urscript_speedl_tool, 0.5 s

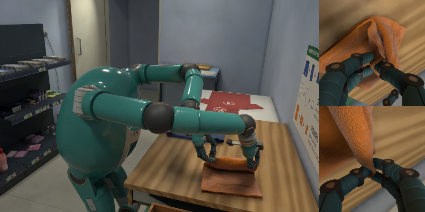R 381 525 875, 39 83 40, 34 -53 77, 0, tips 0 -9 146, 12 6 147, -12 4 147. L 220 526 901, 44 89 10, 67 -40 63, 0, tips 0 10 146, 12 -4 147, -12 -3 146. Base. Camera 1476, 1 33 94, 100 -3 0

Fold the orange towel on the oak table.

speedl(in_tool([-0.017, -0.068, 0.002, -0.20, 0.05, 0.18]), a=5) # right
rq_move(255) # right
set_thumb([0.000, 0.000, 0.000]) # right
set_index([0.000, 0.000, 0.000]) # right
set_middle([0.000, 0.000, 0.000]) # right
speedl(in_tool([-0.034, -0.055, 0.025, -0.22, -0.03, 0.39]), a=5) # left
rq_move(255) # left
set_thumb([0.000, 0.000, 0.000]) # left
set_index([0.000, 0.000, 0.000]) # left
set_middle([0.000, 0.000, 0.000]) # left
set_base([0.000, 0.000, 0.000])
